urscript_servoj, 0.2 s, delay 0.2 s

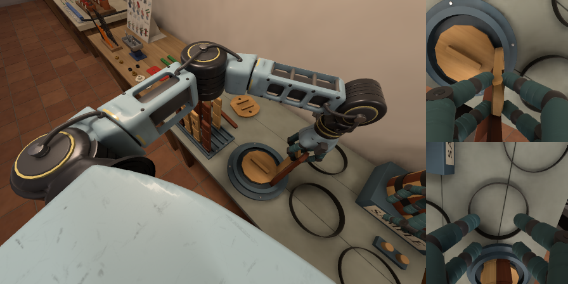R joints 90 86 -83 125 94 -95 -133, 369 -339 241, 0 0 -100, -99 13 0, 35, tips 19 -26 131, 19 26 131, -19 26 131, -19 -26 131. L joints 92 -1 -92 79 -88 89 5, 425 -95 210, 0 0 -100, 26 -97 0, 6, tips 19 12 130, 19 -11 130, -19 -12 130, -19 11 130. Torso joints 702. Base. Head 32 59. Camera 110 33 626, 43 27 -86, 52 -85 0
servoj([1.5655, 1.5080, -1.4546, 2.1902, 1.6367, -1.6608, -2.3218]) # right
rq_move(175) # right
set_thumb([0.019, -0.026, 0.131]) # right
set_index([0.019, 0.026, 0.131]) # right
set_middle([-0.019, 0.026, 0.131]) # right
set_ring([-0.019, -0.026, 0.131]) # right
servoj([1.6000, -0.0234, -1.5993, 1.3766, -1.5378, 1.5453, 0.0904]) # left
rq_move(241) # left
set_thumb([0.019, 0.012, 0.130]) # left
set_index([0.019, -0.011, 0.130]) # left
set_middle([-0.019, -0.012, 0.130]) # left
set_ring([-0.019, 0.011, 0.130]) # left
set_torso([0.702])
set_base([0.000, 0.000, 0.0000])
set_head([0.5515, 1.0353])

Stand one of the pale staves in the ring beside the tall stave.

servoj([1.5663, 1.5085, -1.4539, 2.1912, 1.6375, -1.6617, -2.3213]) # right
rq_move(173) # right
servoj([1.5968, -0.0226, -1.6031, 1.3812, -1.5401, 1.5421, 0.0940]) # left
rq_move(195) # left
set_thumb([0.019, 0.022, 0.131]) # left
set_index([0.019, -0.022, 0.131]) # left
set_middle([-0.019, -0.021, 0.130]) # left
set_ring([-0.019, 0.021, 0.130]) # left
set_base([0.000, 0.000, 0.0002])
